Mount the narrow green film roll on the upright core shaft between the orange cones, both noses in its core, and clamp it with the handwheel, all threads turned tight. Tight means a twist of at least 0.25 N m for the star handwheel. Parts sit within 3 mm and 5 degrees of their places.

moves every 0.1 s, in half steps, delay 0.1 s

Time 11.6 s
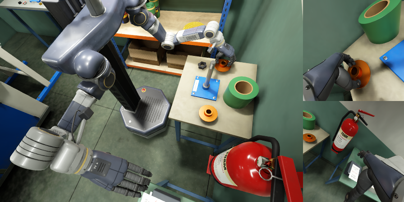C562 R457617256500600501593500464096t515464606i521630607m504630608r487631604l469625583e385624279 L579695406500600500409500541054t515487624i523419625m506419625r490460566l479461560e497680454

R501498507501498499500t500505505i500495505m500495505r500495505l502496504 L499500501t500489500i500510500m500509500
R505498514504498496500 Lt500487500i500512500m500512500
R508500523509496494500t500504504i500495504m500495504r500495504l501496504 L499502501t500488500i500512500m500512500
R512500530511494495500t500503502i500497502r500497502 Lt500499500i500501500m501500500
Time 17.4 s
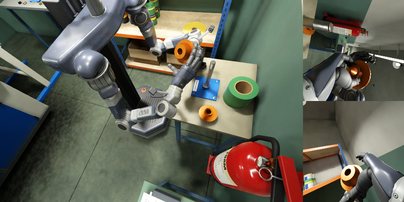C562 R510620364504501600575434498096t515476617i521615620m504616620r487617617l472610598e429686318 L516625372442433453471463588035t515478624i524427625m505428625r490457556l478458551e476689451

R498498541t500505503i500484505m500488505r500486504l500489506
R498498530t500504501i500487502m500488502r500488502
R498500516t500508503i500490500m500488500r500489501
Rt500511504i500496500m500489500r500488500
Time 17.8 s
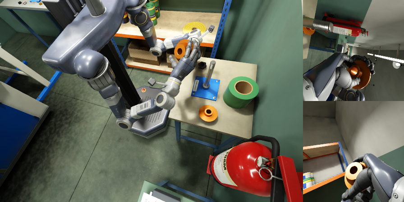C562 R510619372505502600575434497096t515484621i521597626m504601625r488600622l472598606e429686320 L516625372442433453471463588035t515478624i525427626m505428625r490457556l478458551e476689451

Ri500503500r500488500l500499501
Rt500508501m500502500r500489500l500492503 L497496500
Rt500506500r500488500l500483503
Rt500512500i500501500r500488500l500492502
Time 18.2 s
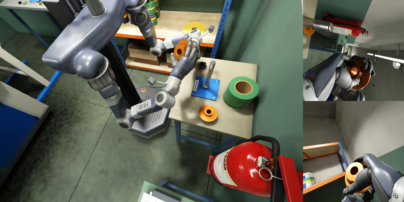C562 R510620372505502600575434497087t515496624i521599625m504596625r487586622l472592608e429687320 L516625372442433453471463588035t515478624i525427626m505428625r490457556l478458551e476689451

R499498501t500512500r500502500l500490500
Rt500512500l500488500
Rt500511500
Rt500511500l500489500
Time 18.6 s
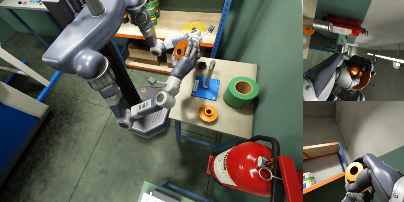C562 R510620372505502600575434497075t515508624i521599625m504598625r487585622l472575609e429686320 L516625372442433453471463588035t516478624i525427626m505428624r490457556l478458551e476689451

Ri500493501m500496500r500507500l500519499
Rt500522497i499486502m500493500l501521498
Rt501532494i499481502m500490500
Ri499486501r501497500
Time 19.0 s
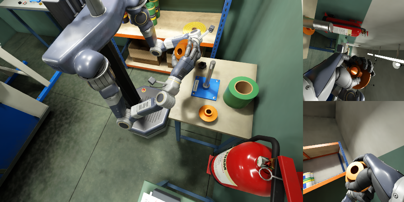C562 R510620372505502600575434498068t516512625i522594626m503597625r487592622l472592608e429686320 L516625372443433453471463588035t517477624i525426626m505428624r490457556l478458551e476688451

Rt501532493i498484500m501488500l500498501
Rt501532492i498488499m502486500 Lt501469489i497519495
Ri498492500r501495500 L496500501t500476493i498515497m501511497
Rt501533492i498494500l500498501 Lt500492498i499505499m500504499
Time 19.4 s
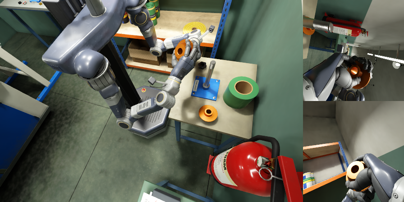C562 R510620373505502600575434498061t517514625i522584626m502596625r487590621l472591609e429687320 L516625372443433453471463588035t518477624i524426626m505428625r490457556l478458551e476689451

L499502504t500501500i501499500m500499500
R499498499t501533491r500495500 L508514511t500502500i500498500m499498500
L521524522499500499500t500503500i500498500m500498500
L536528532500502492500t500504500i500497500m500497500
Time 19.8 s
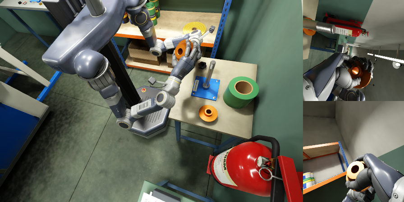C562 R510620372505501600575434497061t516514625i522585627m502596625r487589621l472589609e429687320 L518628374442433454471463589040t518479624i525423626m505425625r490457556l478458551e476689451

Ri499493500r501499501 L545524537505504482500t499512500i500491499m501489500r500502504l500501504
L542508537505504473500t498511500i499493499m501492500l500501503
L535490533505504468500r500502507l501502506
Ri498494500r501495500 L532482530508504465500l500500503
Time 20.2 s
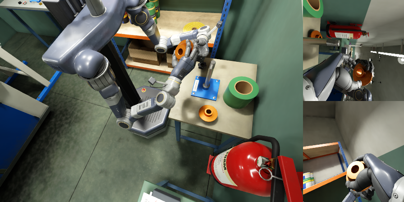C562 R510620372505501600575434497061t516514625i522584627m502596625r487590621l472589609e429687320 L527631382430446453467466588060t516490624i524415625m506416625r490459560l478460555e488684455

L531480529508504465500t499500500r500500504l500500503
L531480529506504466500t499500500r500500502l500500502
R496496499 L529482527506506466500r500500502
R490490493499500501500r501498501e500494483 L529482527506506466500i500501500r500500502
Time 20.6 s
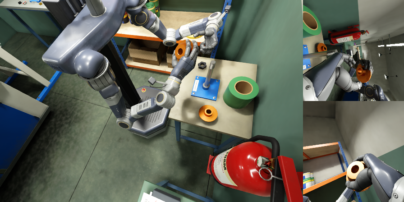C562 R510620372505501600575434497061t516514625i522584627m502596625r487589621l472589609e429687320 L534628388417470454462471588060t515491624i524415625m506416625r490459564l478460558e503675460

R489484489496502507500 L529480527506504466500l501500501
R507492493493504515500 L528480523506504466500
R531506503488506522500r501495500 L528480517505504465500
R544514508485508528500 L531480509505506465500l500501501
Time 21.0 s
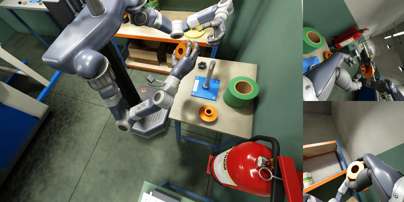C562 R513619371507507599582443498061t516514625i522584627m502596625r487590621l472589609e431683312 L541625394410495456458478588060t515491624i524416625m506416625r490459566l479460559e514664462

R547516508484508529500 L531480500506506466500
R547516508484508529500 L530480491508504465500
R547516508484508529500r501498501 L530480482508504465500
R545516509484508529500e546444447 L530480476506504466500
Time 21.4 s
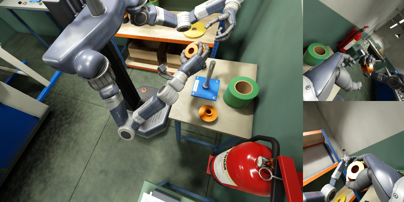C562 R524624373509521597593463499060t516515624i522584627m502596625r487589621l472589609e439674300 L549622392411521460457484589060t515491624i524416625m506416625r490459566l479461560e523651460

R547518508484510529500r501496501e549440453 L529482475506504466500
R548516509485510528500e553440463 L529482475506504466500
R548514509487508529500t501530493i499494500m503486500e557440473 L529480475506504466500
R547516508485508531500e558438480 L529480475505504465500
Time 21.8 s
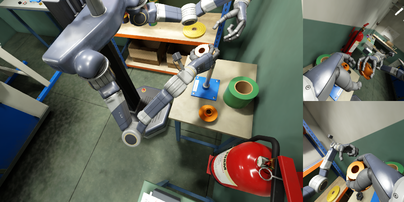C562 R535629375509534594599485496059t516516624i522584627m502596625r487590621l472589609e451661291 L556619387418545465457491590060t515491624i524416625m506416625r490459566l479461560e530638456

R547516508484510529500 L529482475505504465500
R544514508484510527500 L526484478508504468500
R539512509487508524500 L523484481508504470500
R528508506490506518500 L516488485503502477500
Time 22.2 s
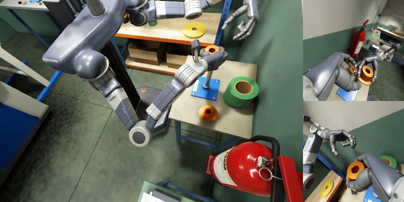C562 R545633377506546589599506490059t516516624i522584627m502596625r487590621l472589609e463649290 L564616382430566471459498591060t515491624i524416625m506416625r490459566l479461560e533626451

R517504503493504513500 L509492489502500484500
R507500502 L503494494
hold
hold
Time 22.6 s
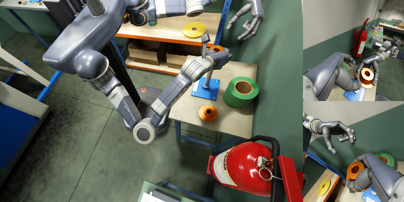C562 R548634377505549587599511488059t516516624i522584627m502596625r487590621l472589609e466645291 L565615380435570471459500591060t515491624i524416625m506416625r490459566l479461560e534624450

hold
hold
hold
L496498499
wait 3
R497510494
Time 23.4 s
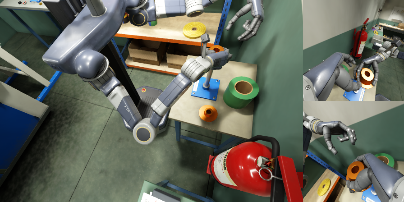C562 R548634377505548587599511488059t516516624i522584627m502596625r487590621l472589609e466646291 L565615380435570471459500591060t515491624i524416625m506416625r490459566l479461560e534624450

R497522491501500499500
R497524494
R496522499e489514500
R497528500499500499500e489514500
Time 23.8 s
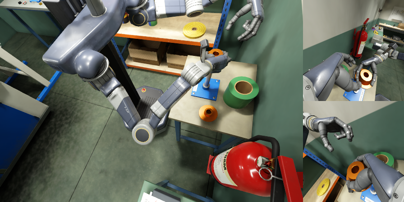C562 R548640376505548588599511488059t516516624i522584627m502596625r487590621l472589609e463650291 L565615380435570471459500591060t515491624i524416625m506416625r490459566l479461560e534624450

R497540500e486522503
R497556500e480532508
R497572500e474542514
R499580499e473544515
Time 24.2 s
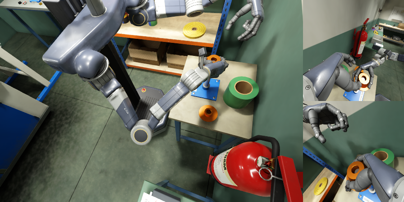C562 R548653376505548588599510488059t516516624i522584627m502596625r487590621l472589609e459657293 L565615380435570471459500591060t515491624i524416625m506416625r490459566l479461560e534624450

R499582499e473540515
R497580500e474536517
R497580500e474534519
R497580500e477532519
